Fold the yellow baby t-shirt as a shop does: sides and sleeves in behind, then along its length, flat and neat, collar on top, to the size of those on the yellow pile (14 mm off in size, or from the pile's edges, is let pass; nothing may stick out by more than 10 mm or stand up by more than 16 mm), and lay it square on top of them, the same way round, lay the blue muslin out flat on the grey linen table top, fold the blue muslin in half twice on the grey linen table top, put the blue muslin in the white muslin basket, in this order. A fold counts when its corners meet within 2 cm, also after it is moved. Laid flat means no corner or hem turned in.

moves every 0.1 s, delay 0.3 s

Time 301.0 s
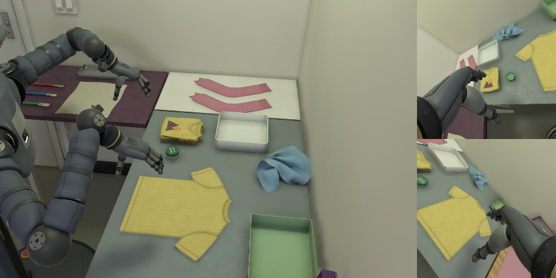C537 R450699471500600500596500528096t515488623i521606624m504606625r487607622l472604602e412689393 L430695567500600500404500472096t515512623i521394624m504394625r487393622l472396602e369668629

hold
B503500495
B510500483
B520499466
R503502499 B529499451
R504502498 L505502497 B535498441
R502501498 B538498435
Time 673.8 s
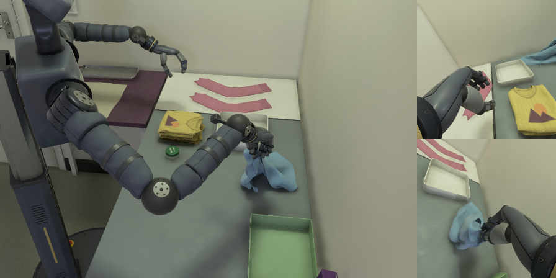C537 R540715511511599507561488578000t515537626i522551626m504552628r487547622l472549609e471685429 L466707635531589467405528485039t515480624i521426625m504425625r487426622l472424609e348672657

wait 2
R500497500500500499500
R500494500
R500491500501501498500
R499489500502501498500
R498485500502501498500
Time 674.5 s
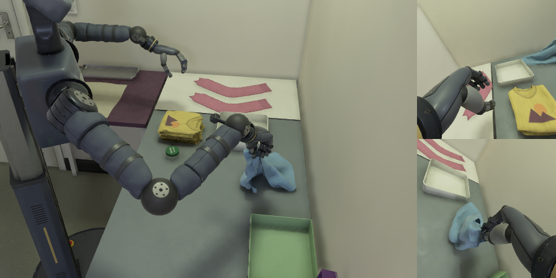C537 R540715511511599507561487578000t515537626i522551626m504552628r487547622l472549609e471685428 L466707635531589467405528485039t515480624i521426625m504425625r487426622l472424609e348672657

R499481501502501497500
R499478502502502497500
R499476503502502497500
R498474503502502496500
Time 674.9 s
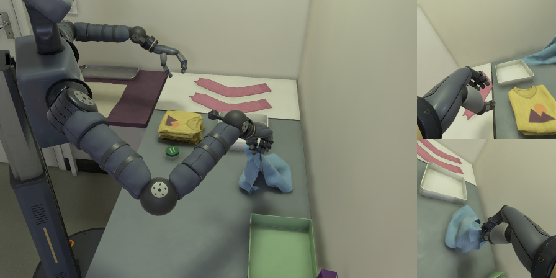C537 R540710511514599509562484577000t515537626i522551626m504552628r487547622l472549609e470683427 L466707635531589467405528485039t515480624i521426625m504425625r487426622l472424609e348672657

R498474504503502496500
R497474505503502496500
R497474505502503496500
R497474505503503496500
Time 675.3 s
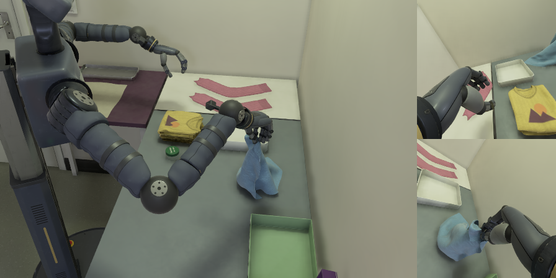C537 R540699513520597512563478574000t515537626i522551626m504552628r487547622l472549609e471681427 L466707635531589467405528485039t515480624i521426625m504425625r487426622l472424609e348672657

R497474506503502495500
R497475506503502495500
R497475507503502495500
R496474508503503495500
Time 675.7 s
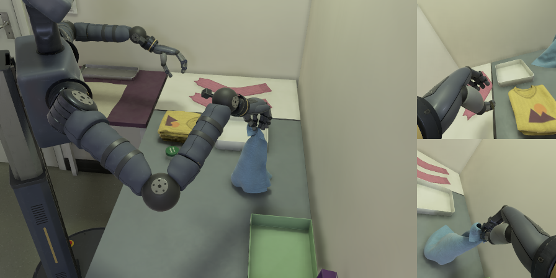C537 R539688515527595515564471571000t515537626i522551626m504552628r487547622l472549609e472679427 L466707635531589467405528485039t515480624i521426625m504425625r487426622l472424609e348672657

R494474509503503495500
R492474511503503495500
R491474512503503496500e508493508
R491476513504503495500
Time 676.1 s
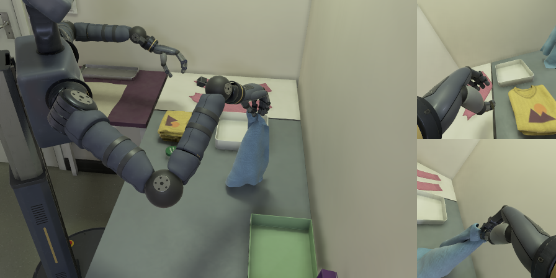C537 R538676518535592518564463567000t515537626i522551626m504552628r487547622l472549609e474678429 L466707635531589467405528485039t515480624i521426625m504425625r487426622l472424609e348672657

R490478513504502495500
R489481514503502495500
R489483514503503495500
R488487516503503496500
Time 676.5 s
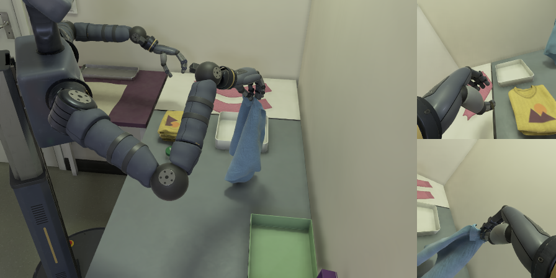C537 R534665523542588521564454561000t515537626i522551626m504552628r487547622l472549609e477675433 L466707635531589467405528485039t515480624i521426625m504425625r487426622l472424609e348672657

R487489517503502496500
R485490517502502497500
R484491516502502497500
R485493515502502497500
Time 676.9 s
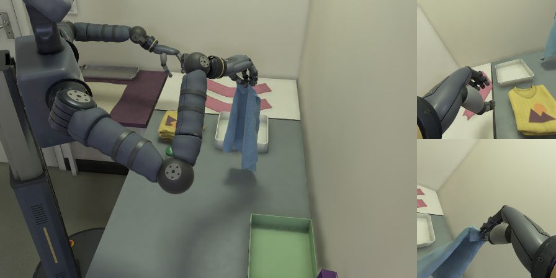C537 R529657530549584523563447557000t514537626i522551626m504552628r487547622l472549609e481675439 L466707635531589467405528485039t515480624i521426625m504425625r487426622l472424609e348672657

R486496514502502498500
R489497512501502498500
R491498510501501498500
R493498507
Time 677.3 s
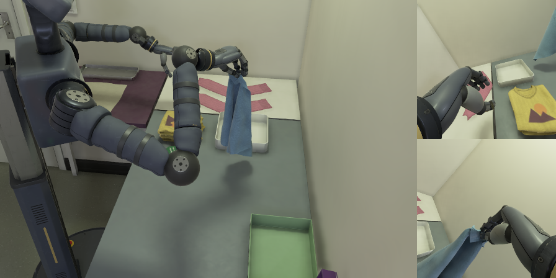C537 R523653537554580525562442553000t514537626i522551626m504552628r487547622l472549609e484675446 L466707635531589467405528485039t515480624i521426625m504425625r487426622l472424609e348672657

R495500504
R497500502
hold
hold
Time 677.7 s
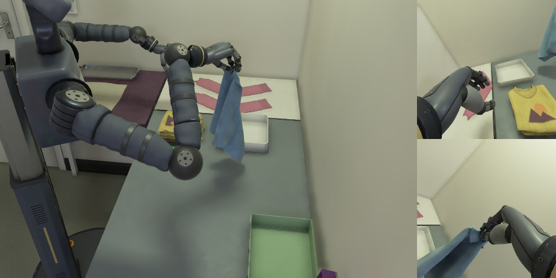C537 R519652542556579525562440551000t514537626i522551626m504552628r487547622l472549609e486676452 L466707635531589467405528485039t515480624i521426625m504425625r487426622l472424609e348672657

R500500500
hold
R500500500500501500500
hold
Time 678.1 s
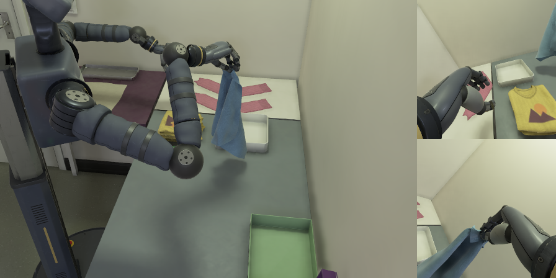C537 R518652542556579525562440551000t514537626i522551626m504552628r487547622l472549609e486676452 L466707635531589467405528485039t515480624i521426625m504425625r487426622l472424609e348672657

hold
hold
hold
hold
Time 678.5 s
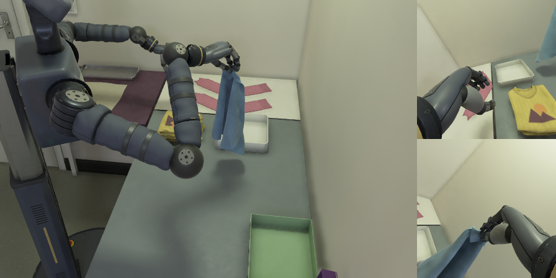C537 R518652542557579525562440550000t514537626i522551626m504552628r487547622l472549609e486676453 L466707635531589467405528485039t515480624i521426625m504425625r487426622l472424609e348672657

hold
hold
hold
hold
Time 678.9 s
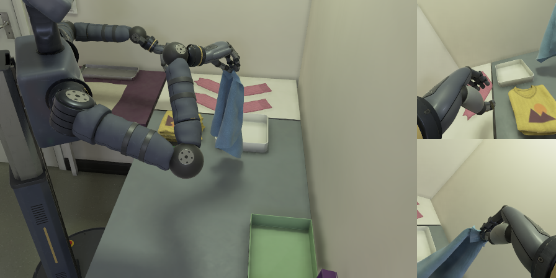C537 R518652542556579525562440550000t514537626i522551626m504552628r487547622l472549609e486676453 L466707635531589467405528485039t515480624i521426625m504425625r487426622l472424609e348672657

hold
hold
hold
hold
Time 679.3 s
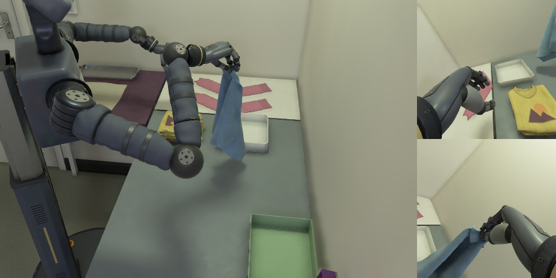C537 R518652542556579525562440550000t514537626i522551626m504552628r487547622l472549609e486676453 L466707635531589467405528485039t515480624i521426625m504425625r487426622l472424609e348672657

hold
hold
hold
hold
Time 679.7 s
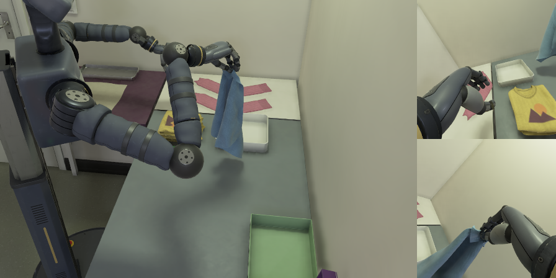C537 R518652542556579525562440550000t514537626i522551626m504552628r487547622l472549609e486676453 L466707635531589467405528485039t515480624i521426625m504425625r487426622l472424609e348672657

hold
hold
hold
hold
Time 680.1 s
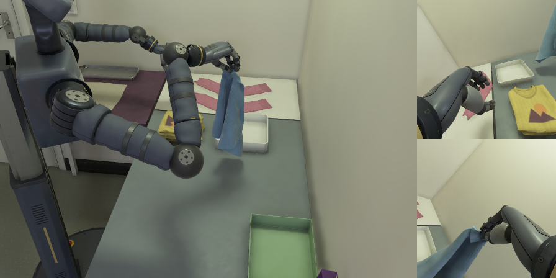C537 R518652542556579525562440550000t514537626i522551626m504552628r487547622l472549609e486676453 L466707635531589467405528485039t515480624i521426625m504425625r487426622l472424609e348672657

hold
hold
hold
hold
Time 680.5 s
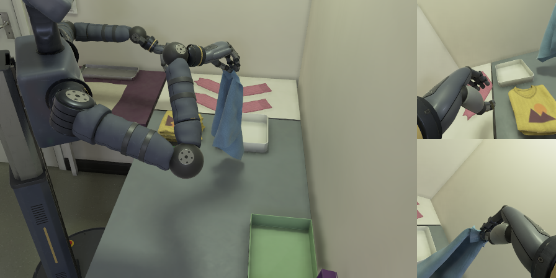C537 R518652542556579525562440550000t514537626i522551626m504552628r487547622l472549609e486676453 L466707635531589467405528485039t515480624i521426625m504425625r487426622l472424609e348672657

hold
hold
hold
hold
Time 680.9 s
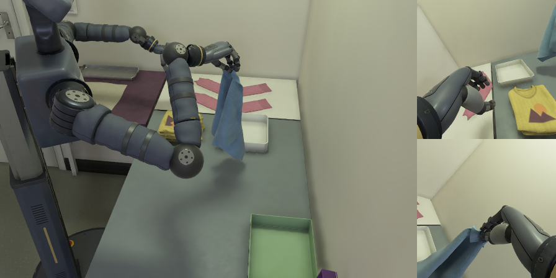C537 R518652542556579525562440550000t514537626i522551626m504552628r487547622l472549609e486676453 L466707635531589467405528485039t515480624i521426625m504425625r487426622l472424609e348672657

hold
hold
hold
hold
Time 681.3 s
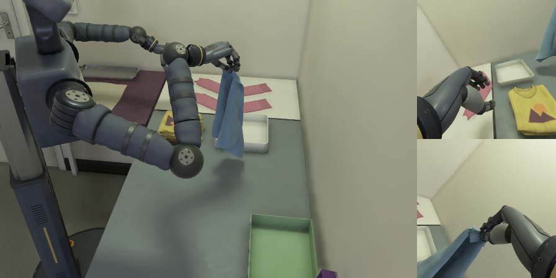C537 R518652542556579525562440550000t514537626i522551626m504552628r487547622l472549609e486676453 L466707635531589467405528485039t515480624i521426625m504425625r487426622l472424609e348672657

hold
hold
hold
hold
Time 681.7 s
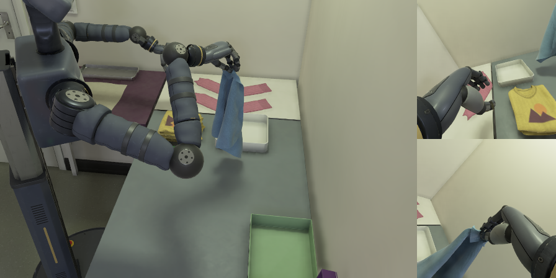C537 R518652542556579525562440550000t514537626i522551626m504552628r487547622l472549609e486676453 L466707635531589467405528485039t515480624i521426625m504425625r487426622l472424609e348672657

hold
hold
hold
hold
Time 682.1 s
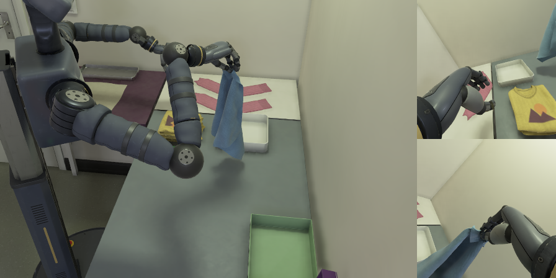C537 R518652542556579525562440550000t514537626i522551626m504552628r487547622l472549609e486676453 L466707635531589467405528485039t515480624i521426625m504425625r487426622l472424609e348672657

hold
hold
hold
hold
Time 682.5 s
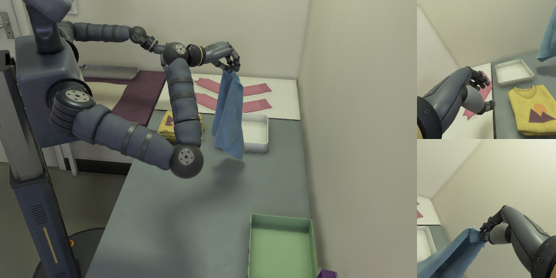C537 R518652542556579525562440550000t514537626i522551626m504552628r487547622l472549609e486676453 L466707635531589467405528485039t515480624i521426625m504425625r487426622l472424609e348672657

hold
hold
hold
hold
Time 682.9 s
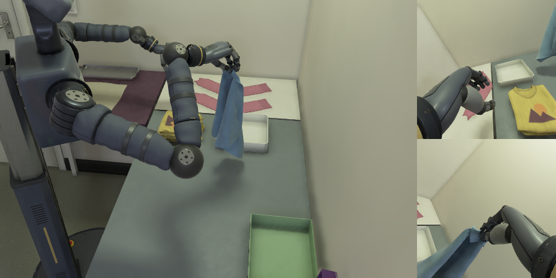C537 R518652542556579525562440550000t514537626i522551626m504552628r487547622l472549609e486676453 L466707635531589467405528485039t515480624i521426625m504425625r487426622l472424609e348672657

hold
hold
hold
hold
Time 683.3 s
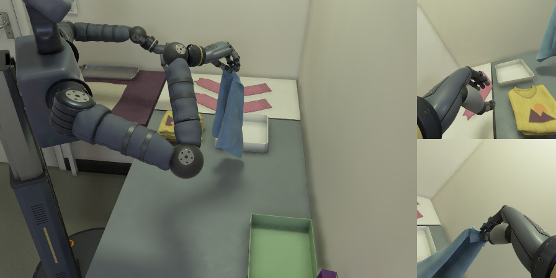C537 R518652542556579525562440550000t514537626i522551626m504552628r487547622l472549609e486676453 L466707635531589467405528485039t515480624i521426625m504425625r487426622l472424609e348672657

hold
hold
hold
hold
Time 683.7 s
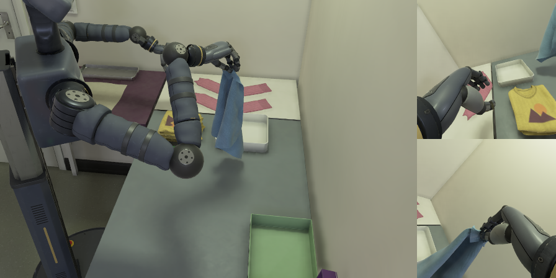C537 R518652542556579525562440550000t514537626i522551626m504552628r487547622l472549609e486676453 L466707635531589467405528485039t515480624i521426625m504425625r487426622l472424609e348672657

hold
hold
hold
hold
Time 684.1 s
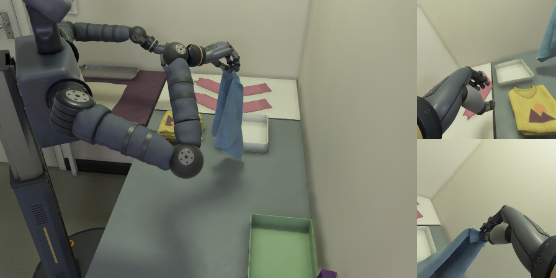C537 R518652542556579525562440550000t514537626i522551626m504552628r487547622l472549609e486676453 L466707635531589467405528485039t515480624i521426625m504425625r487426622l472424609e348672657

hold
B499500498
B493500489
B483500474
R498498497 B474501459
R496497495 L497497496 B466502446
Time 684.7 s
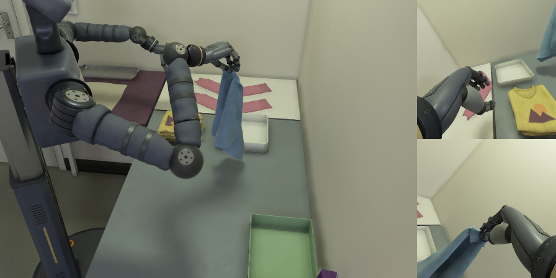C537 R518652542557579524562440550000t514537626i522551626m504552628r487547622l472549609e486676453 L466707635531589467405528486039t515480624i521426625m504425625r487426622l472424609e348672657

B460502438
R498499498 L500499498 B456503434
B455503431
B455503431
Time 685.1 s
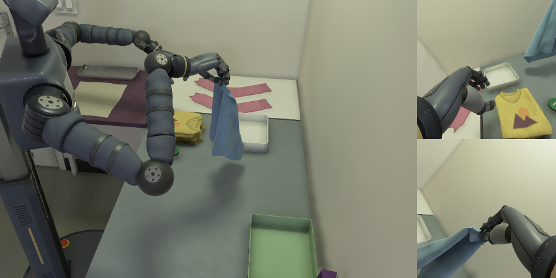C537 R508652517559579516569440541000t514537626i522551626m504552628r487547622l472549609e467676436 L469707616526589463404528499039t515480624i521426625m504425625r487426622l472424609e354672655

B457503436
B462502443
L500500501 B469502454
R502501502 B477501465
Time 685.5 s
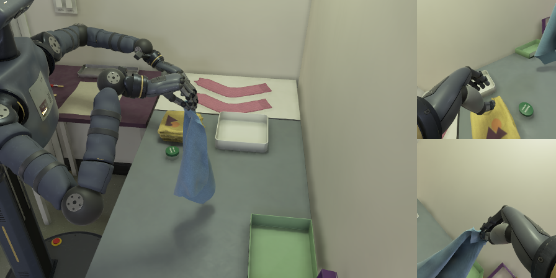C537 R485652482562579504576440525000t514537626i522551626m504552628r487547622l472549609e428676412 L468707588518589458406528519039t515480624i521426625m504425625r487426622l472424609e365673650

L502502502 B487501480
R503501502 L502502502
R504501503 L502501502
hold
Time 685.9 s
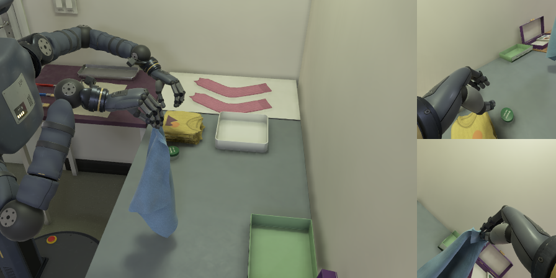C537 R466652464562579495578439515000t514537626i522551626m504552628r487547622l472549609e398676400 L464706570512589456409528532039t515480624i521426625m504425625r487426622l472424609e371672645

hold
hold
hold
hold
